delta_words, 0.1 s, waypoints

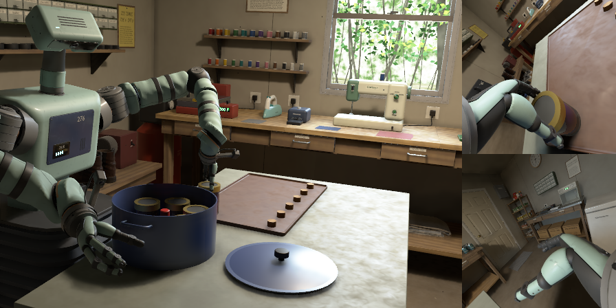R -158 363 779, 93 34 -16, -17 0 -98, 81, tips 13 -10 103, 20 86 105, 5 88 105. L -50 463 1551, 0 100 0, 18 0 -98, 81, tips 13 10 103, 19 -86 105, 6 -89 105. Base. Camera 571, 1 23 97, 100 -5 0

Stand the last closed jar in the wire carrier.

R right 0 ccw 1t500499500i500502500m500500500 L down 4 tipaway 0 close 7t500494501i501504500m500505500 B500500500
